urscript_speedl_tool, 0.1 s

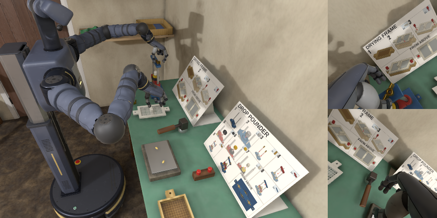R -29 605 818, 0 100 0, 96 0 27, 41, tips 15 19 125, 24 74 125, 6 75 126, -10 41 66, -21 39 59. L -17 568 1250, -1 100 -8, -97 -3 -24, 42, tips 15 -18 125, 24 -75 125, 6 -75 125, -10 -40 66, -21 -39 59. Base. Camera 837, 1 61 79, 100 -2 0

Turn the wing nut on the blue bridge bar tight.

speedl(in_tool([0.000, 0.000, 0.000, 0.00, 0.00, 0.00]), a=5) # right
rq_move(148) # right
set_thumb([0.000, 0.000, 0.000]) # right
set_index([0.000, 0.000, 0.000]) # right
set_middle([0.000, 0.000, 0.000]) # right
set_ring([0.000, 0.000, 0.000]) # right
set_little([0.000, 0.000, 0.000]) # right
speedl(in_tool([-0.023, -0.051, -0.001, 0.07, -0.23, 0.01]), a=5) # left
rq_move(142) # left
set_thumb([0.000, 0.000, 0.000]) # left
set_index([0.000, 0.000, 0.000]) # left
set_middle([0.000, 0.000, 0.000]) # left
set_ring([0.000, 0.000, 0.000]) # left
set_little([0.000, 0.000, 0.000]) # left
set_base([0.000, 0.000, 0.00])
